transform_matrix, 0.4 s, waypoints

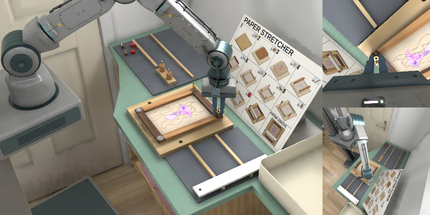R 555 -350 56, 0 0 -100, -73 69 0, 12. Base. Camera -226 -1227 1065, 41 65 -64, 81 -58 -7
matrix: -0.686 -0.728 0.000 0.555 -0.728 0.686 0.002 -0.350 -0.002 0.001 -1.000 0.056; gripper: 0.012
base: 0.000 0.000 0.000

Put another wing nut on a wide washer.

matrix: -0.685 -0.729 0.001 0.555 -0.729 0.685 0.002 -0.350 -0.002 0.001 -1.000 0.056; gripper: 0.034
base: 0.000 0.000 -0.001
